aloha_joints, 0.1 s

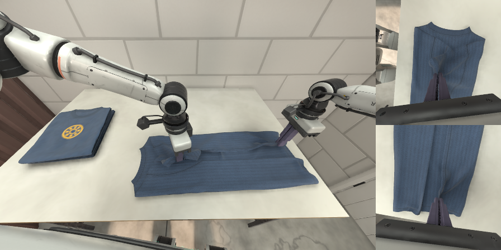R joints 98 49 -112 79 -82 76 -74, 534 -347 52, 0 0 -100, 98 21 0, 3. L joints 112 23 -118 112 103 -66 18, 386 79 80, 0 1 -100, 89 45 0, 4. Torso joints 333. Base. Head 8 46. Camera 150 11 503, 69 10 -72, 14 -99 0
[1.951, 0.404, -2.053, 1.953, 1.797, -1.160, 0.317, 0.03, 1.714, 0.857, -1.952, 1.371, -1.424, 1.324, -1.299, 0.02, 0.333, 0.000, 0.000, 0.000, 0.141, 0.799]

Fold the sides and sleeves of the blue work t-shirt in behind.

[1.910, 0.388, -2.079, 1.976, 1.737, -1.120, 0.371, 0.00, 1.693, 0.870, -1.959, 1.392, -1.439, 1.298, -1.290, 0.04, 0.333, 0.000, 0.000, 0.000, 0.142, 0.799]
